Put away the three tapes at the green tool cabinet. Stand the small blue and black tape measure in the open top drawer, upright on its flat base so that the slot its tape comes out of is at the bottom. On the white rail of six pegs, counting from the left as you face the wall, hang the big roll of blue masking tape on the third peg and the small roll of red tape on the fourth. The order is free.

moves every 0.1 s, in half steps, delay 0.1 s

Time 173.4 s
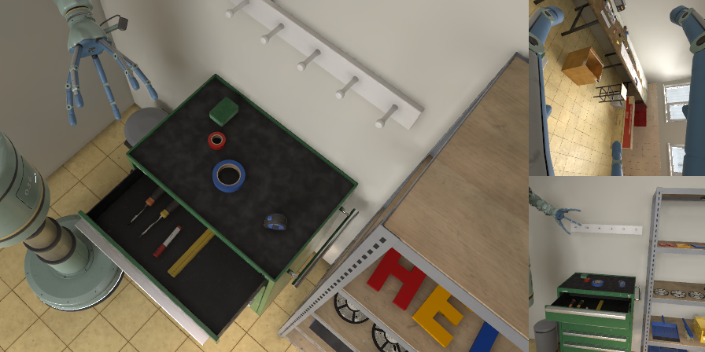C567 R430738393538529412417470454182t500400692i595469692m559581692r441581692l405469692e360689442

hold
R501504501
R501516501e500516500
R500532500e500534500
R500546500e500544500
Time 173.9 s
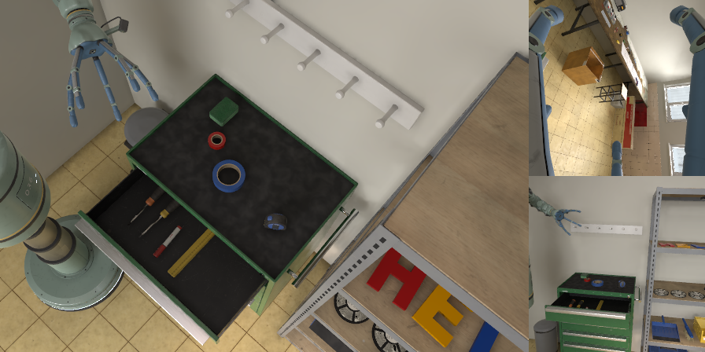C567 R430740393538529412417470454182t500400692i595469692m559581692r441581692l405469692e360691442

R500554500e503548503
R500548500e501544501
R500540500e500540500
R500540500e500540500
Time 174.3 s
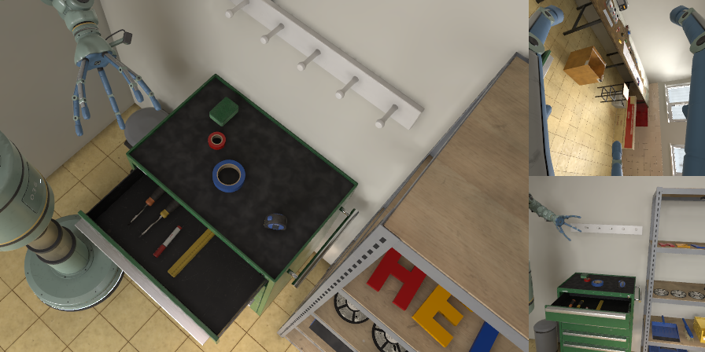C567 R430751393538529412417470454182t500400692i595469692m559581692r441581692l405469692e360701442

R500542500e500542500
R500542500e500542500
R500540500e499540499
R500534500e499538499
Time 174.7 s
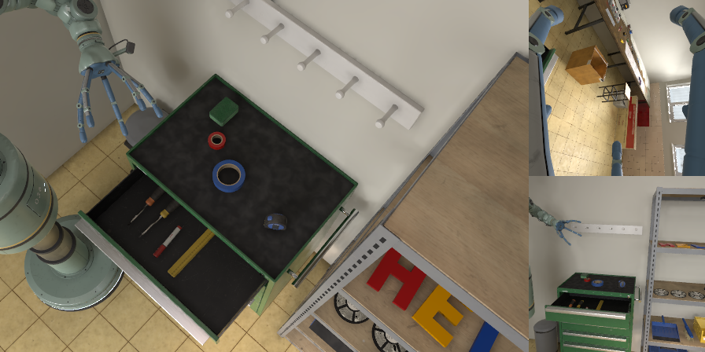C567 R430760393538529412417470454182t500400692i595469692m559581692r441581692l405469692e360710442

R500524500e497530497
Re497514497
hold
hold
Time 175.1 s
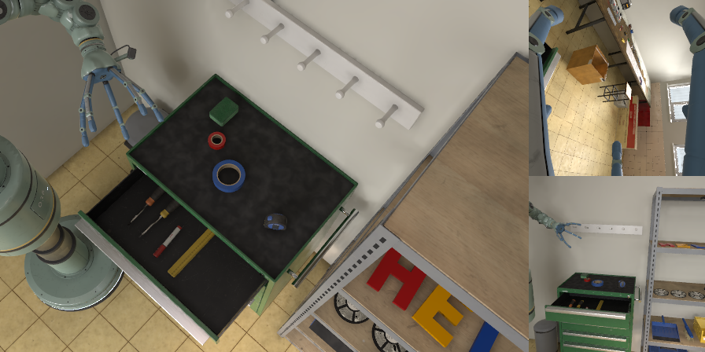C567 R430764393538529412417470454182t500400692i595469692m559581692r441581692l405469692e360716442

hold
hold
R508514509497492503500t500504500i497501500m498497500r502497500l503501500
R519530521495482507500t500509500i491503500m495493500r505493500l509503500
R525542531494474508500t500511500i489504500m493491500r507491500l511504500
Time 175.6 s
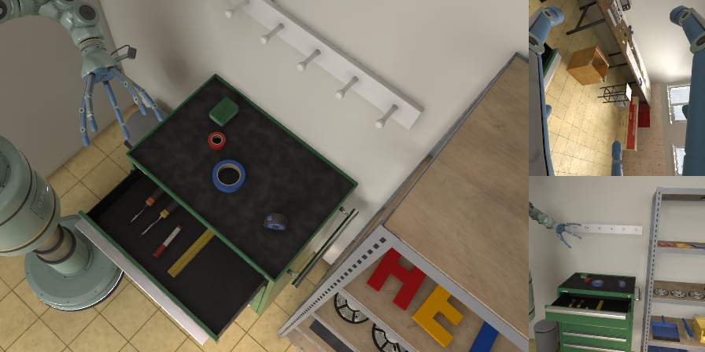C567 R431765394540529413418469452182t500401692i594469692m558580692r442580692l406469692e360716442

R531550534492468509500t500509500i490503500m494491500r506491500l510503500
R531554534491466511500t500507500i490503500m494491500r506491500l510503500
R532552536492464512500t500505500i490503500m494491500r506491500l510503500
R531552534492464512500t500506500i490503500m494491500r506491500l510503500
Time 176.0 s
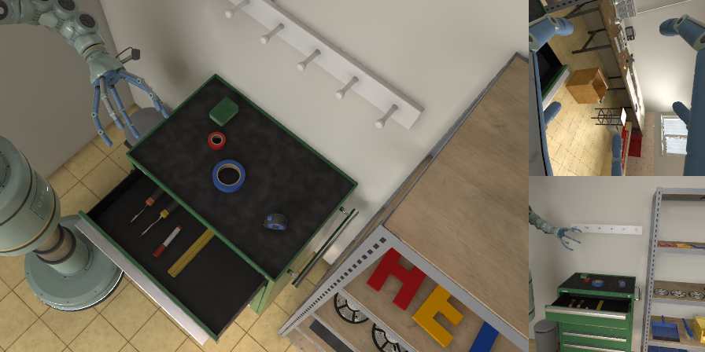C567 R438775401556527422432460438156t500415692i579474692m549567692r451567692l421474692e357722446

R531548531494466511500t500507500i490503500m494491500r506491500l510503500
R529548530492466512500t500508500i490503500m494491500r506491500l510503500
R532546530492464512500t500508500i489503500m493491500r507491500l511503500
R531546531494464511500t500509500i489503500m493491500r507491500l511503500e477530502
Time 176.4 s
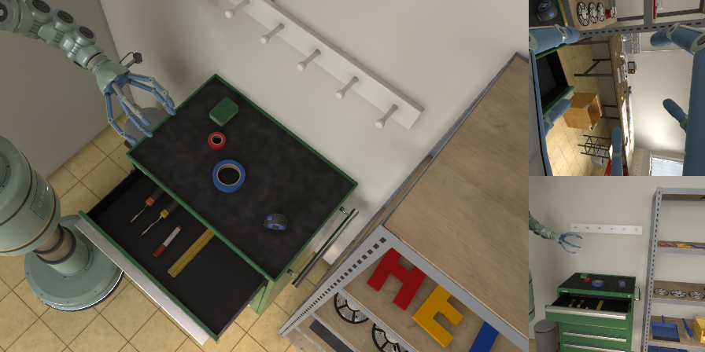C567 R446786410572527436453450427130t500424692i566479692m540556692r460556692l434479692e353728448

R529546530494464511500t500509500i489504500m493491500r507491500l511503500e477532502
R529544530494464514500t500509500i489504500m493491500r507491500l511504500e480534499
R530544527494464514500t500509500i489504500m493490500r507490500l511504500e485536498
R532544527492464512500t500510500i490503500m494492500r506492500l510503500e485544498
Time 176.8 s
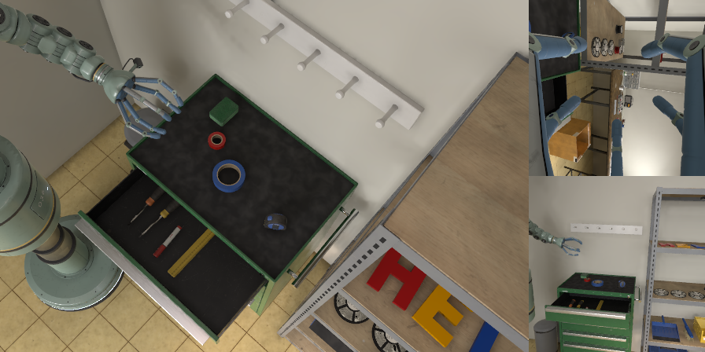C567 R453796418584530455478443421102t500436692i552483692m532544692r468544692l448483692e349736449

R531544529492464512500t500510500i495502500m497496500r503496500l505502500
R528540526494468511500t500511500i497501500m498498500r502498500l503501500
R526534523494472511500t500503499i494502499m496495499r504495499l506502499e495548491
R523530520494474508500t500501500i499500500m499499500r501499500l501500500e508536491
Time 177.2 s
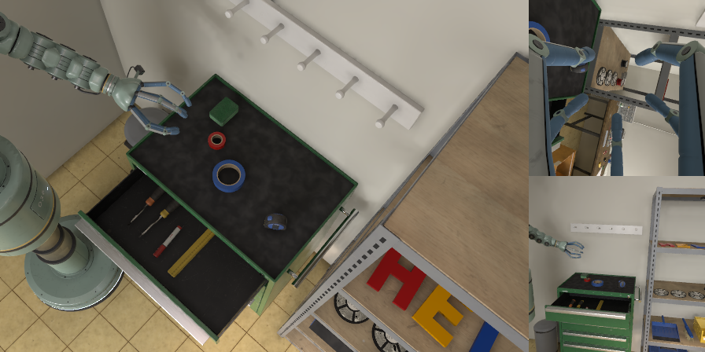C567 R460805425590535475502437423081t500450692i543486692m526536692r474536692l457486692e347748449

R518526514497480508500t500505500e510522491
R515522511495484507500t500512498i487504497m492489497r508489497l513504497
R513518515495484507500t500501500i501500500m501501500r499501500l499500500e525492491
R514520519497482505500t500499501e544472490
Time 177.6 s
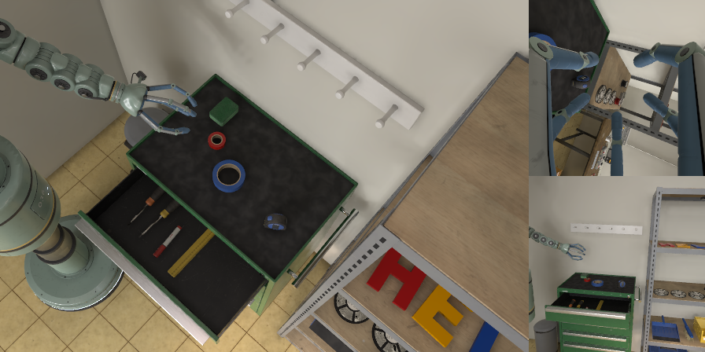C567 R464811428591539487517434427068t500457691i537488691m523532691r477531691l462488691e349753447

R521530524497478508500
R531542529494470511500
R536544532492466512500
R536546535492466515500
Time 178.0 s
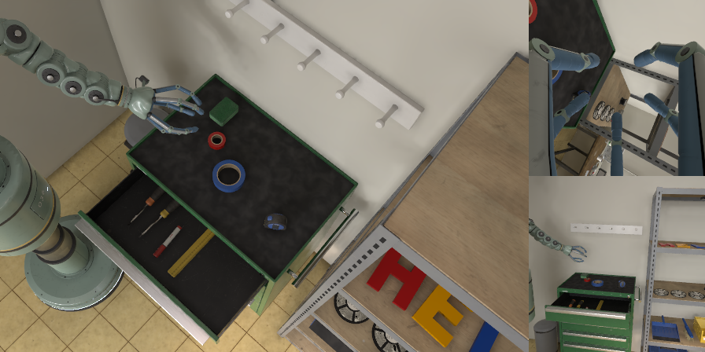C567 R469819433590544499533433434075t500456692i541487692m526535692r474535692l459487692e362746443

R535548536492466518500
R536550535492466521500
R537550529492470524500
R537546529490474525500
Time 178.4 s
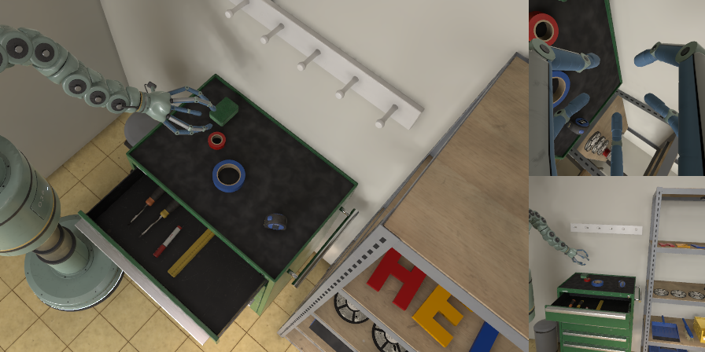C567 R475829441583555514553434446075t500456692i542486692m526535692r474535692l458486692e382743432

R532544527488478529500
R528540523488484532500
R525530513490492533500
R514530506488498535500
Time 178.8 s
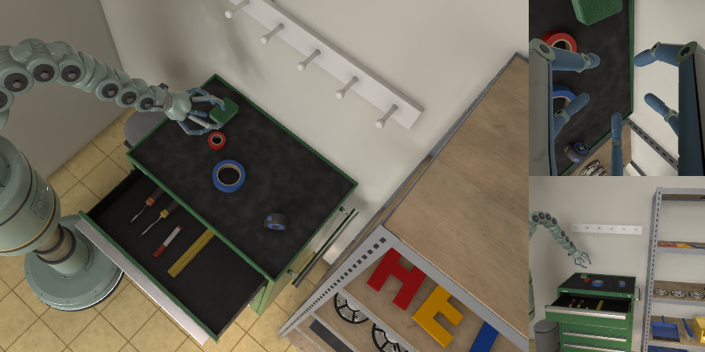C567 R481841448565573521575445463075t500456692i542486692m526535692r474535692l458486692e399742422

R510526505488500535500
R507530505487502536500
R507534505487502533500
R505542503488500529500
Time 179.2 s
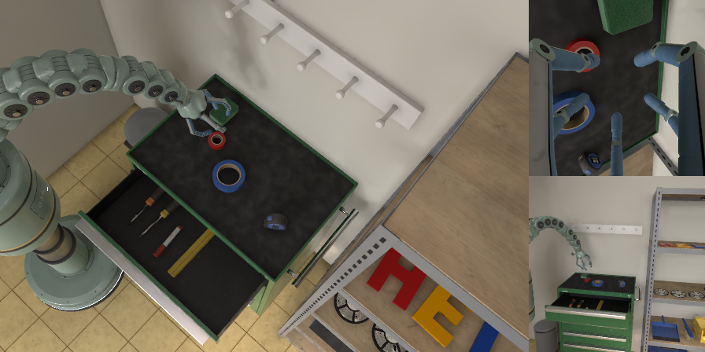C567 R483848448543589514587463468075t500456692i542486692m526535692r474535692l458486692e411746421

R505544503491498526500
R504548502493496522500
R503554503493494519500
R501550501495492515500
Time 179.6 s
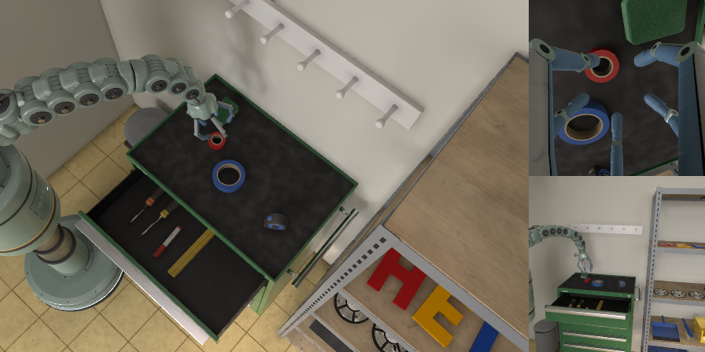C567 R482859448523597507594480471075t500456692i542486692m526535692r474535692l458486692e420761424

R501544501498492510500
R501528501500494506500
hold
R501502501
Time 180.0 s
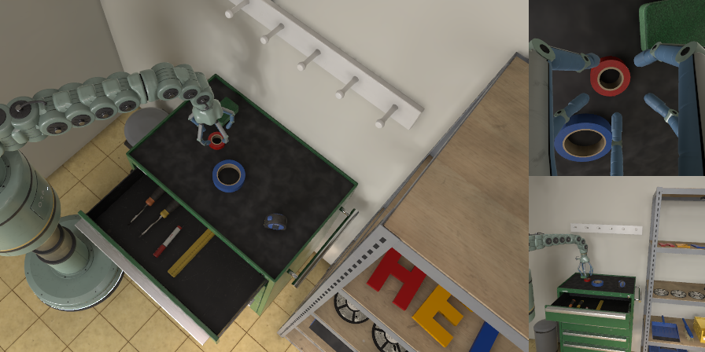C567 R482868448514599506596487477075t500456692i542486692m526535692r474535692l458486692e424776425

hold
hold
R500508497
R499518493501502499500
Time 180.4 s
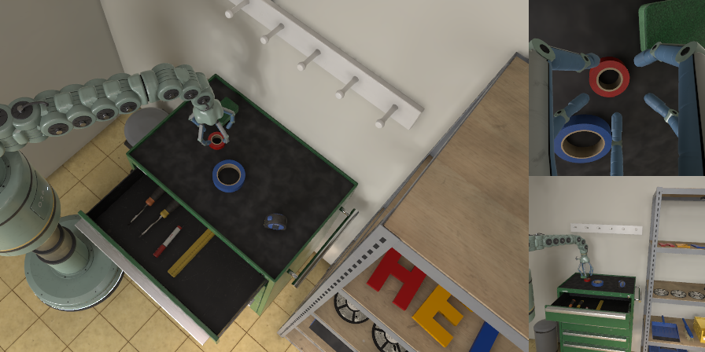C567 R482868448514599506596487477075t500456692i542486692m526535692r474535692l458486692e424776425

R499524490
R500522492
R499528493
R499532496
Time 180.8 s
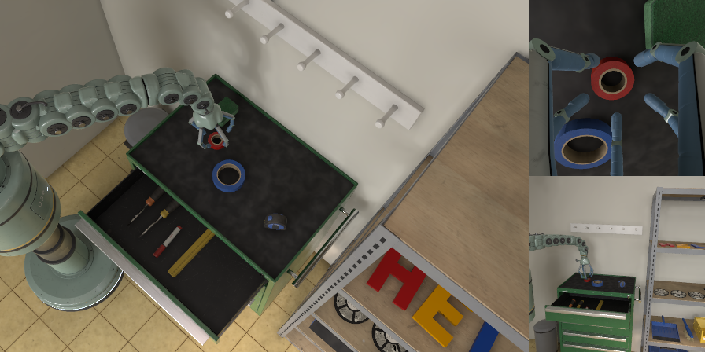C567 R482872447515599506596487476075t500456692i542486692m526535692r474535692l458486692e425777424

R500530497
R500524500
R501514501
hold
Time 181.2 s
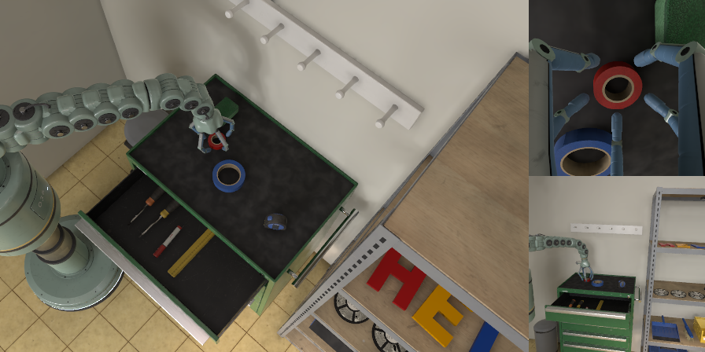C567 R482879446514599506596487476075t500456692i542486692m526535692r474535692l458486692e425782424

hold
hold
hold
Rt500505500i496501500m497496500r503496500l505501500
Rt500506500i495502500
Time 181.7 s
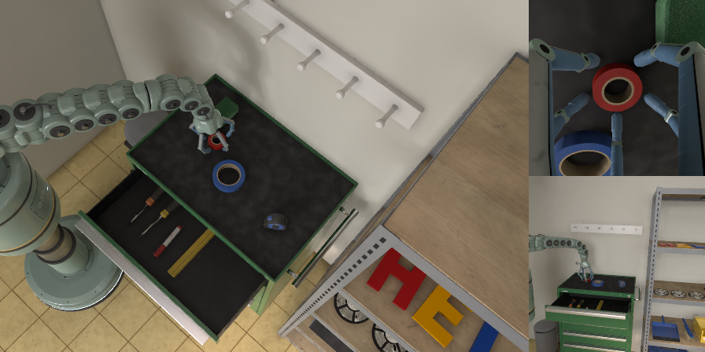C567 R482879446515599506596487476075t500456692i542486692m526535692r474535692l458486692e425782424

Rt500506500i495502500m497496500r503496500l505502500
Rt500506500i495502500m497496500r503496500l505502500
Rt500506500i495502500m497496500r503496500l505502500
Rt500506500i495502500m497496500r503496500l505502500
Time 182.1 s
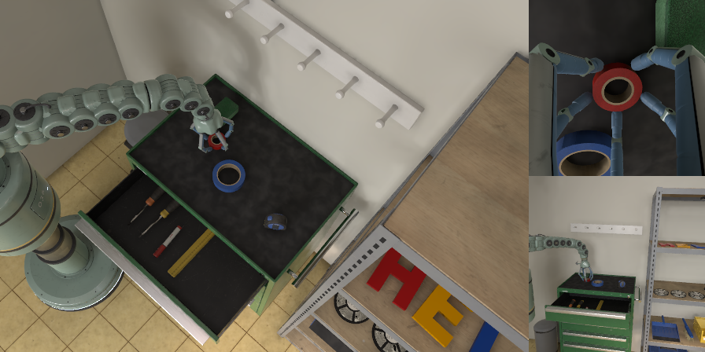C567 R482879446515599506596487476062t500464692i536488692m522530692r478530692l464488692e425782424

Rt500501500i495502500m500499500r500499500l501500500
Rt500505499i496501499m497496499r503496499l505502499
Rt500516495i481506494m487482494r513482494l520507494
Rt500527490i468511487m478470487r522470487l535511487
R501490499501502499500t500532488i461513483m475465483r526465483l541513483
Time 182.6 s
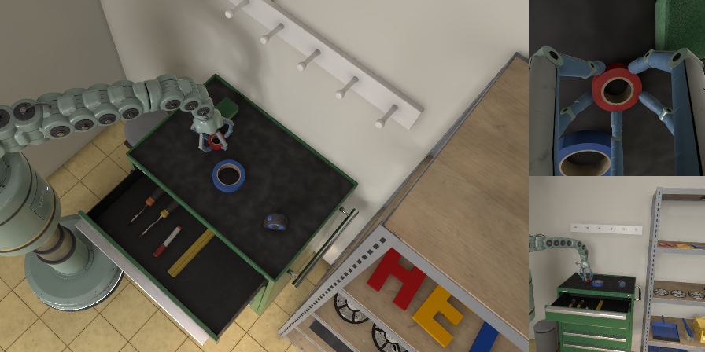C567 R482879446515599506596487476057t500467692i531490692m521529692r479529692l467489692e425782424

R504464496503502497500t500531489i462512484m475466484
R506436492507504493500t500530489m476468486
R509412486513506491500m478471487r525465483
R514398482516506488500
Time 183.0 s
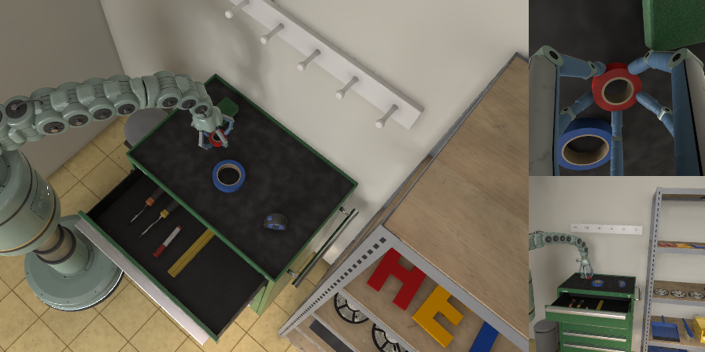C567 R483870446519598510595484473054t500468691i530490691m519526690r479528692l468490691e424774422

R518394478518508487500
R518396476521508484500
R521398473524510482500
R523400469527512479500
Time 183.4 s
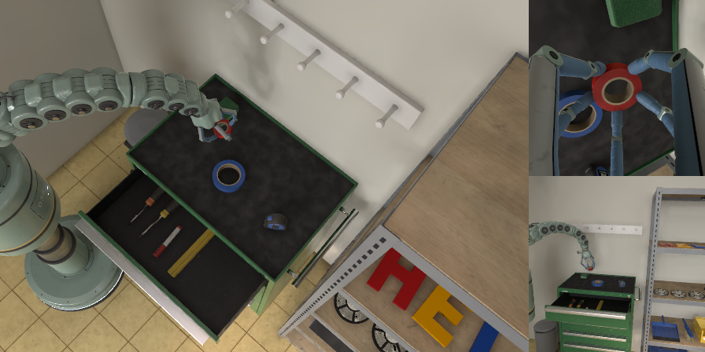C567 R488846441531592523591478465054t500468691i530490691m519526690r479528692l468490691e420752412

R524404473527512479500i462512484m478471487r525464482
R524406473527512479500m478471487r525464482
R526408472528512478500i461512484r525464483
R523410472528510478500i461512484m478471488r524464483
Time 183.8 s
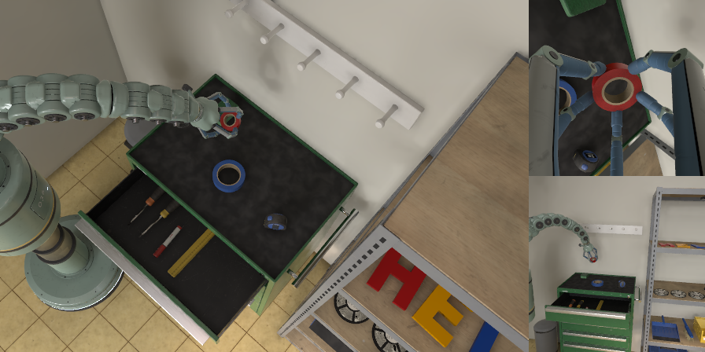C567 R494825436548580537583472451053t500468691i530490691m519526690r479528692l468490691e413738397

R526408472528510478500i461512484m478471488r524464483
R524412473528512478500i461511484m478472488r524464483
R526412475528512478500i461511484m478472488r524463483
R526410475528512478500i461511483m478472487r524463482
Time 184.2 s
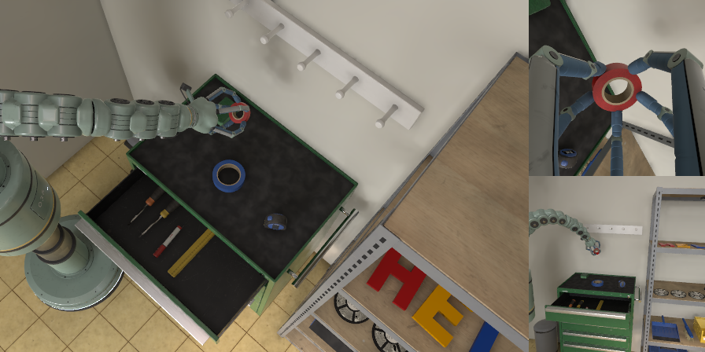C567 R501804431564561547573471439053t500468691i530490691m519526690r479528692l468490691e406733382

R527410473528512478500i461511483m478472487r524463482
R527408473530512476500i461511484m478472488r524463483
R524412476530512476500i461511484m478472488r524463483e479520465
R527414479528512478500i461511484m478472488r524463482l539513485e484518479
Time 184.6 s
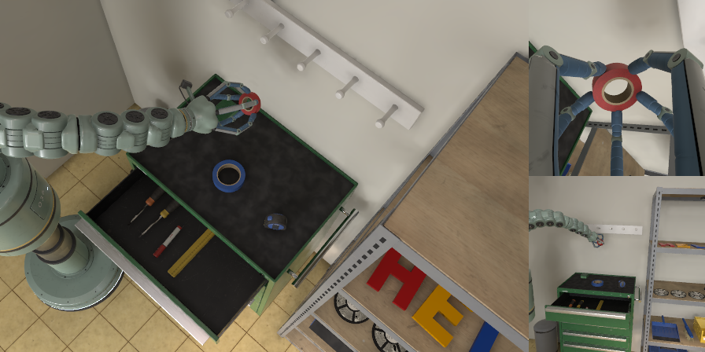C567 R506785426575542551564473428053t500468691i530490691m519526690r479528692l468490691e400735372

R534416483525512477500i461511484m478472488r523463482e492518497
R540424494524510479500i461511483m478472488r523463482e503520516
R549434504521510481500i461511483m478472488r523463482e516518539
R554444516521510484500i461511483m478472488r523463482e526522560
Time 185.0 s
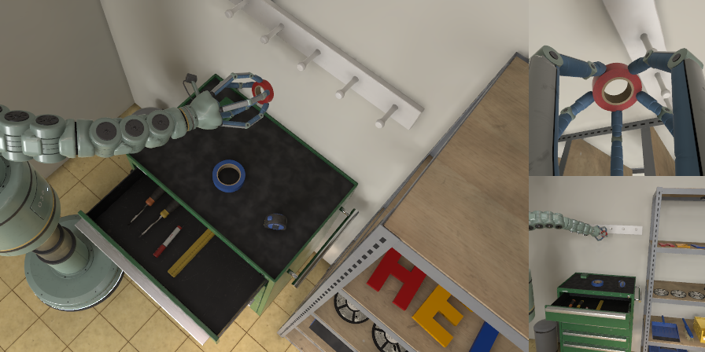C567 R515764423585517550553480418053t500468691i530490691m519526690r479528692l468490691e399738370

R560450525518508484500i461510483m478472488r523463482e533526573
R556460530514508485500i461510483m478473488r523463482e538526576
R546472534509504489500i461510483m478473488r523462482e535522563
R531482526507502493500i461510483m478473488r523462482e527518543
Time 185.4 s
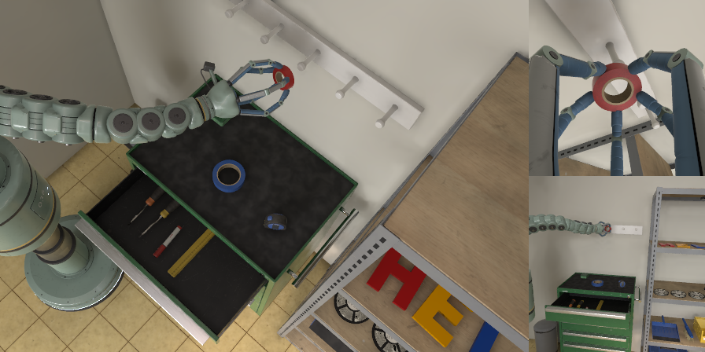C567 R528754427588504547547485413053t500468691i530490691m519526690r479528692l468490691e406742384

R513494515i461510483m478473488r523462482l540513484
R504498504i461510483m478473488r522463482
Ri461510483m478473488r522462482
Ri461510484m478473489r523462482
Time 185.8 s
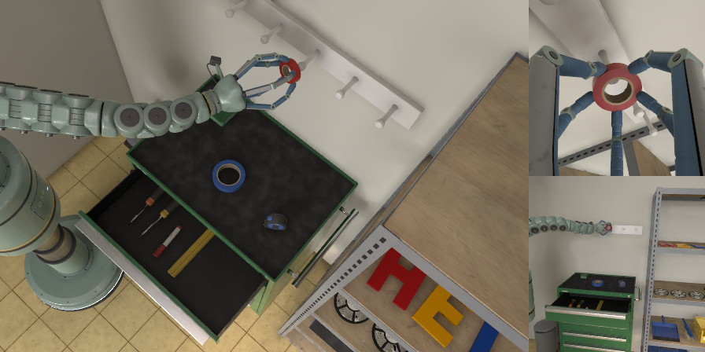C567 R530752430588501547546486413053t500468691i530490691m519526690r479528692l468490691e409744389

R507502505500502497500i461510484m478473489r523462482
R518508514502506496500i461510484m478473489r522462482
R527510521502508493500i461510484m478473489r522462482
R530508522i461510484m478474489r522462482l539512485
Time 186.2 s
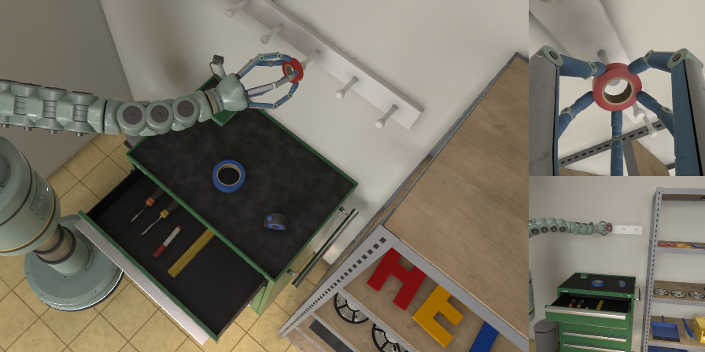C567 R533753432590499545544486411053t500468691i530490691m519526690r479528692l468490691e410746393

R529504520i461510484m478474489r522462482
R529502520i461510484m478474489r522462482
R526508523i461510484m478474489r522462482l540513484
R523506523i461509483m478474489r522462481
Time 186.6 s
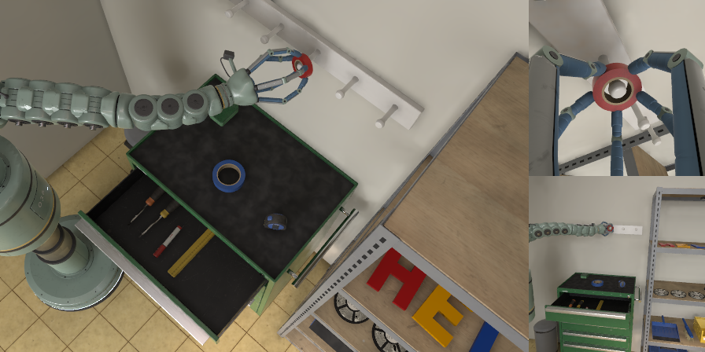C567 R540754436590497543543485411053t500468691i530490691m519526690r479528692l468490691e415752400

R519506521i461509483m478474489r522461481
R514506519i461509484m478474489r522462482l539512485
R510510515i461509484m478474489r522462482
R508514512i461509484m478475489r522462482l540512484
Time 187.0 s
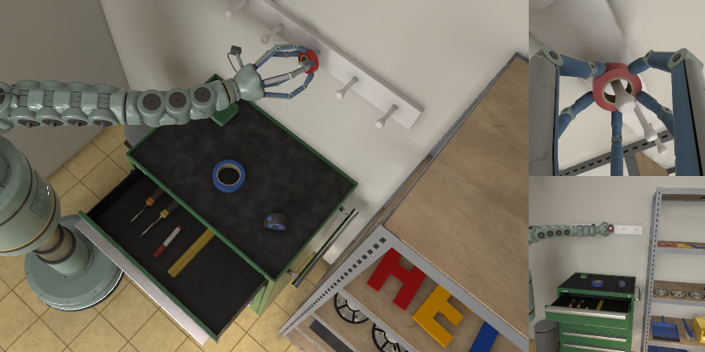C567 R543756441590497543542485411053t500468691i530490691m519526690r479528692l468490691e420756403

R507514507i461509484m478475489r522462482
R503506506i461509484m478475490r522462482
Ri461509484m478475490r522461481l541513484
Ri461509484m478475490r522461481l540512484
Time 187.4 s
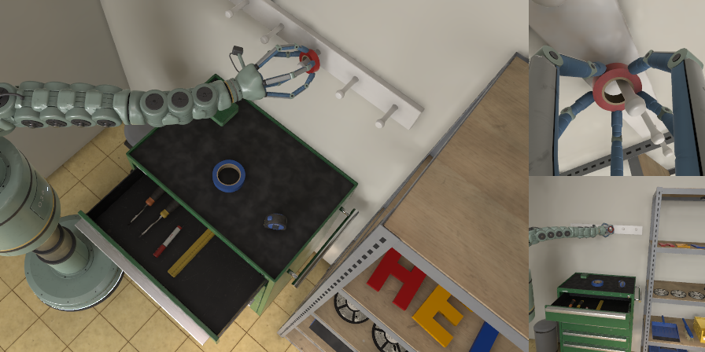C567 R544758442590497543542485411053t500468691i531490691m519526690r479528692l468490691e421759405

Ri461509484m478475490r522461481
R501500499t500518495i476506492m487485495r514475491l525508493
R501502499t500503499i496501499m498497499r502496499l504501499
Rt500499500i501500500m500501500r500501500l499500500
Rt500499500i501500500m501501500r499501500l499500500
Rt500499500i501500500m502502500r499501500l499500500
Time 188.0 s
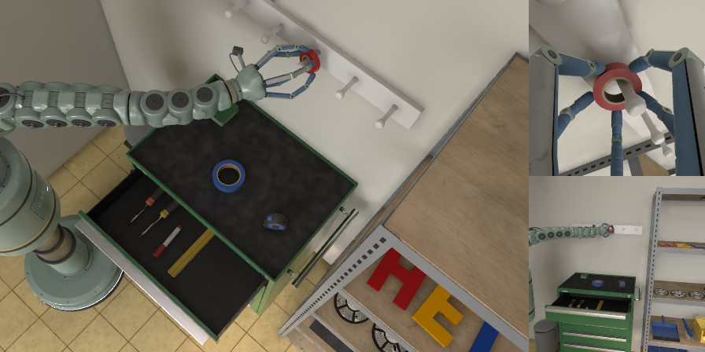C567 R544758442590497543542485411057t500466692i533489692m519526690r478530692l466489691e421759405

Rt500498500i501500500m502503500r499502500l498499500
Rt500492500i507498500m505506501r496505500l493498500
Rt500487500i513496500m507510501r493509500l488496500
R493498498t500487500i513496500m507510501r494509500l489496500
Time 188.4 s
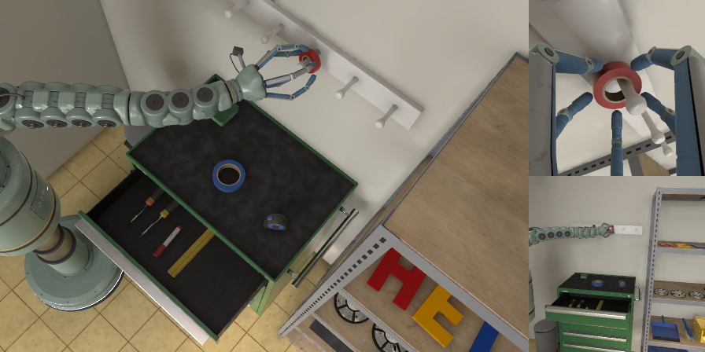C567 R544758442590497543542485411069t500460692i538488692m523532691r475534692l461487691e421759405

R474496489m505507500
R456496478i503499500
R442502468e445466471
R442508468e443462457
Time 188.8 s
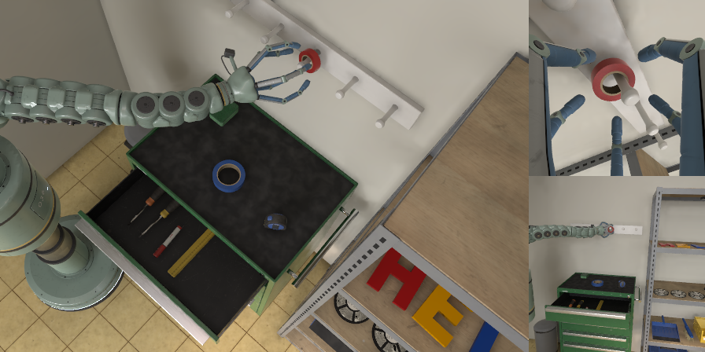C567 R539757440590496543542485411088t500450692i548484692m529540692r470541692l453485691e416757404

R446506476e453464451
R460506485e467470451
R481504493e486482469
Re495492486
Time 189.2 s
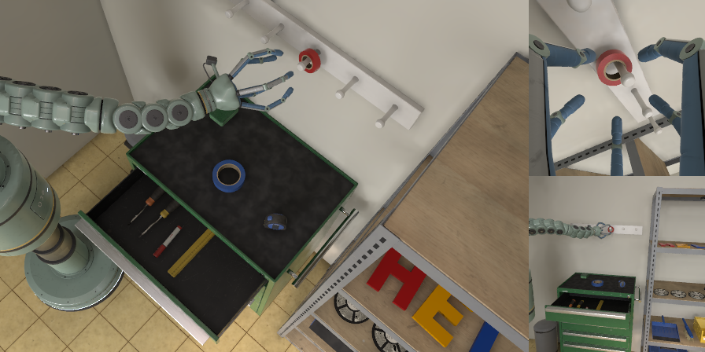C567 R528758434590496543542485411088t500450692i548484692m530541691r470541692l452485691e406750395

hold
R501498499
R497506497498500504500t500496500i504499500m503504500r498503500l496499500
R490526495492498509500t500490500i509497500m506508500r494508500l490497500e502478469
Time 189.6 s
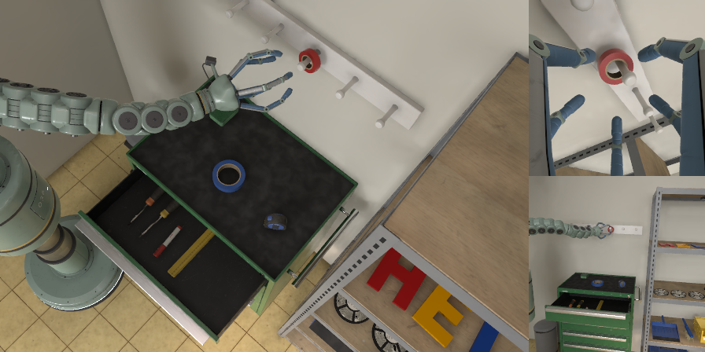C567 R528759434590497543542485411089t500450692i548484692m530541691r470541692l452484691e406749393

R481546488486494515500t500486500i514496500m508512500r492512500l486495500e500468446
R475566484480492520500t500484500i516495500m509513500r490513500l484495500e503460441
R471578483474490525500t500486500i514495499m509512500r491512499l486496500
R469582480473490530500r495507499
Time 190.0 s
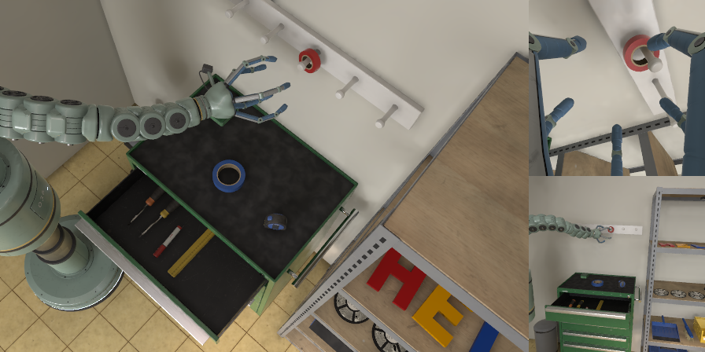C567 R523770432588512545547481414125t500431692i565479692m540555692r460555692l435479692e406744385

R470580478474490528500i504499500
R473580479474490528500
R471582480474490528500
R471580480474492528500e515480514
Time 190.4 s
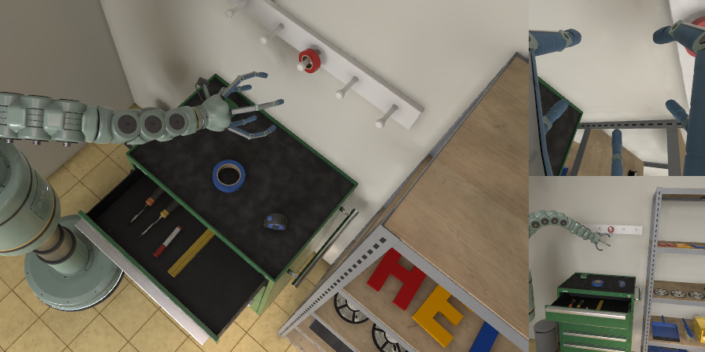C567 R517788427581537546556475421137t500425692i571477692m544561692r456560691l429477691e408736380

R471580483474490528500e514492519
R474578483474490528500e519500521
R476580482476492530500
R477576483474494528500
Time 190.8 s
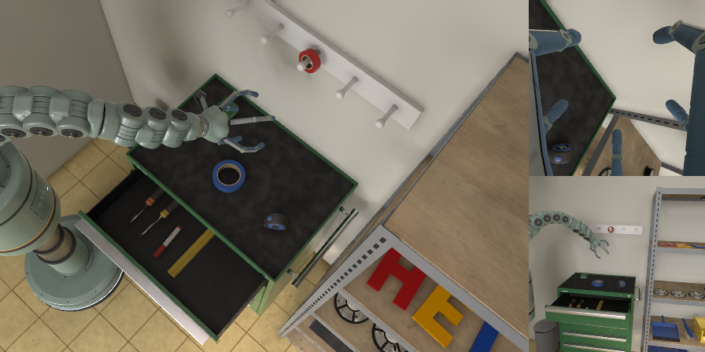C567 R510807423568561541567473431137t500425692i571477692m544561692r456560691l429477691e411733384

R475576484474492528500
R476578482476492527500
R477578483476492527500
R475578484476492527500
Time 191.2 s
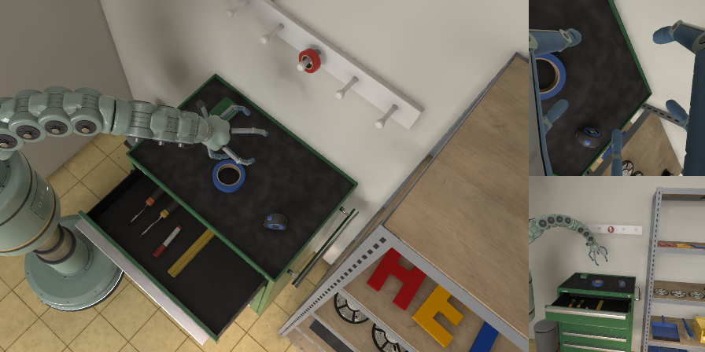C567 R504826419551580531576475440137t500425692i571477692m544561692r456560691l429477691e416739389

R475580484476492527500
R478580485477492526500
R480584486479494524500
R484584488480494520500
